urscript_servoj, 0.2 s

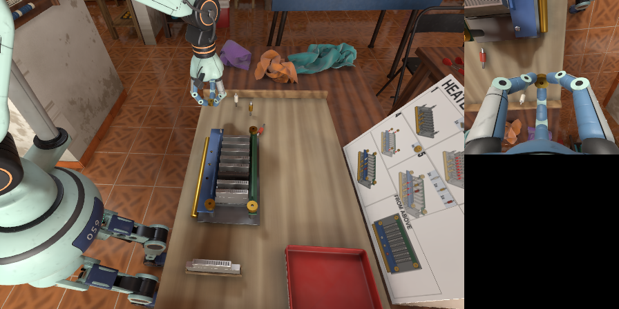R joints -41 22 94 -9 57 -100, 377 328 125, 1 -1 -100, -82 57 -1, 19, tips 0 -17 146, 15 9 146, -15 9 146. Torso joints 217. Base. Camera 488 -250 566, -6 63 -77, 100 5 -3
servoj([-0.7172, 0.3789, 1.6361, -0.1487, 0.9974, -1.7393])
rq_move(221)
set_thumb([0.000, -0.017, 0.146])
set_index([0.015, 0.009, 0.146])
set_middle([-0.015, 0.009, 0.146])
set_torso([0.217])
set_base([0.000, 0.000, 0.0000])

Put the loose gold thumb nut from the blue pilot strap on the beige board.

servoj([-0.7855, 0.4389, 1.6026, -0.1562, 0.9777, -1.2237])
rq_move(248)
set_thumb([0.000, -0.008, 0.141])
set_index([0.004, 0.002, 0.140])
set_middle([-0.003, 0.002, 0.140])
